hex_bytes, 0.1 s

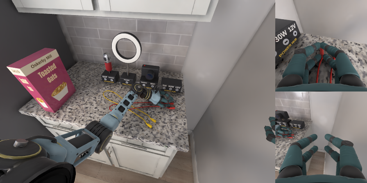R 447 332 198, 10 32 94, 99 -7 -8, 18, tips 19 -17 131, 19 17 131, -19 17 131, -19 -17 131. L 192 527 480, 91 40 2, 2 0 -100, 0, tips 18 4 132, 19 -8 132, -19 -7 131, -19 13 132. Base. Camera 554, 0 68 73, 100 0 0

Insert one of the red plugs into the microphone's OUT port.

800801804800800800D6880080080080080080080080080080080080084F7FA7DB800800800FFF8007FD80C800800800800800800800800800800800800
